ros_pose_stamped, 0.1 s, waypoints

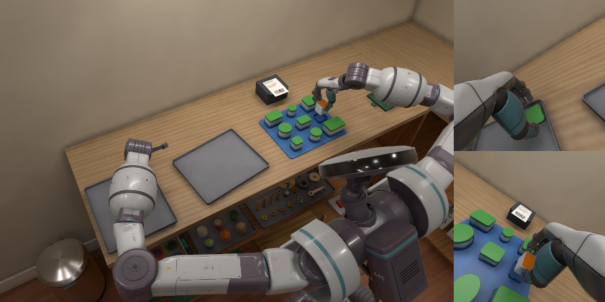R 672 -391 105, -1 1 -100, 100 -7 -1, 39, tips 22 29 153, 33 88 154, 8 88 154. L 839 431 52, 0 0 -100, -100 -4 0, 58, tips 21 -19 153, 34 -98 155, 9 -97 154. Base. Camera -148 640 1248, 55 -35 -76, -55 -84 -1
right_pose: {position: {x: 0.6725, y: -0.3911, z: 0.1053}, orientation: {x: -0.733, y: -0.681, z: 0.000, w: 0.004}}
right_gripper: {position: 0.0385}
right_thumb: {thumb_x: 0.0215, thumb_y: 0.0290, thumb_z: 0.1530}
right_index: {index_x: 0.0335, index_y: 0.0878, index_z: 0.1545}
right_middle: {middle_x: 0.0084, middle_y: 0.0880, middle_z: 0.1540}
left_pose: {position: {x: 0.8389, y: 0.4305, z: 0.0516}, orientation: {x: 0.720, y: -0.694, z: -0.002, w: 0.002}}
left_gripper: {position: 0.0583}
left_thumb: {thumb_x: 0.0214, thumb_y: -0.0188, thumb_z: 0.1531}
left_index: {index_x: 0.0336, index_y: -0.0975, index_z: 0.1545}
left_middle: {middle_x: 0.0091, middle_y: -0.0975, middle_z: 0.1545}
base: {forward: 0.0000, left: 0.0000, turn_left: 0.000}

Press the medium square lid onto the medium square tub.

right_pose: {position: {x: 0.6721, y: -0.3947, z: 0.0838}, orientation: {x: -0.731, y: -0.682, z: 0.001, w: 0.001}}
right_gripper: {position: 0.0244}
right_thumb: {thumb_x: 0.0245, thumb_y: 0.0627, thumb_z: 0.1421}
right_index: {index_x: 0.0316, index_y: 0.0689, index_z: 0.1495}
right_middle: {middle_x: 0.0077, middle_y: 0.0702, middle_z: 0.1480}
left_pose: {position: {x: 0.8383, y: 0.4311, z: 0.0518}, orientation: {x: 0.717, y: -0.697, z: -0.001, w: -0.001}}
left_gripper: {position: 0.0579}
left_thumb: {thumb_x: 0.0212, thumb_y: -0.0186, thumb_z: 0.1531}
left_index: {index_x: 0.0334, index_y: -0.0970, index_z: 0.1544}
left_middle: {middle_x: 0.0093, middle_y: -0.0979, middle_z: 0.1545}
base: {forward: 0.0000, left: 0.0004, turn_left: 0.000}
